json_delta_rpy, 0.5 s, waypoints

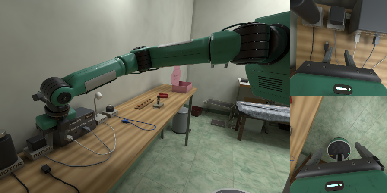R 571 -90 1109, 0 0 -100, 0 -100 0, 110. L 194 912 901, 25 23 -94, 68 -73 0, 40. Base. Camera -331 712 1216, 92 -24 -30, -25 -97 0

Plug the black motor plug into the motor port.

{"right": {"position": {"x": 0.2, "y": -0.1, "z": 0.0}}, "left": {"position": {"x": -55.6, "y": 26.2, "z": -28.6}, "rotation": {"roll": 0.0, "pitch": 0.1, "yaw": -1.8}}, "base": {"forward": 0.1, "left": 0.1, "turn_left": 0.0}}
